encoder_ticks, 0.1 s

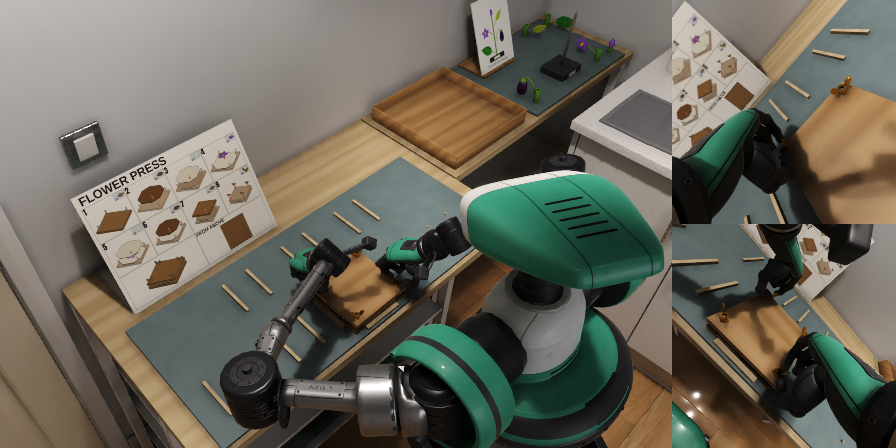R joints 72 52 -82 140 36 -83 73, 372 -67 61, 0 0 -100, 97 26 0, 11, tips 18 28 107, 18 66 107, 7 43 74, -10 40 66, -22 39 59. L joints 84 44 -89 113 47 -67 62, 503 67 49, -2 1 -100, -97 25 2, 7, tips 18 -31 107, 18 -63 108, 6 -43 74, -10 -40 66, -21 -39 59. Torso joints 254. Base. Camera -199 653 1173, 52 -48 -71, -68 -73 0
2868,2640,1113,3646,2463,1109,2879,11,18,28,107,18,66,107,7,43,74,-10,40,66,-22,39,59,3003,2548,1032,3335,2584,1283,2754,7,18,-31,107,18,-63,108,6,-43,74,-10,-40,66,-21,-39,59,254,0,0,2048

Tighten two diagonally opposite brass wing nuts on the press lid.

2903,2731,1111,3618,2624,1351,2536,11,18,28,107,18,66,108,7,43,75,-10,40,66,-21,39,60,3032,2593,1007,3285,2790,1474,2358,7,17,-32,106,18,-63,107,6,-43,74,-10,-40,66,-21,-39,60,255,0,0,2048
